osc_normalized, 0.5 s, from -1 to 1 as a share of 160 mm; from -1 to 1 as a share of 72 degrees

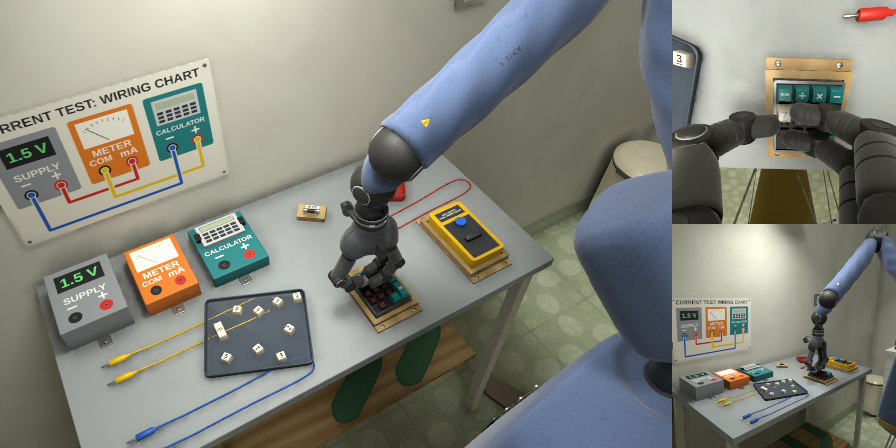R 530 91 50, 0 1 -100, 8 -100 -1, 5, tips 0 -16 159, 15 15 160, -15 10 159. Camera -62 420 954, 62 -28 -74, -40 -92 1

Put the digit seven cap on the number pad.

[0.002, -0.004, -0.043, 0.000, 0.000, 0.000, 0.92, 0.000, -0.020, 0.007, 0.000, 0.025, 0.008, 0.000, 0.000, 0.000]
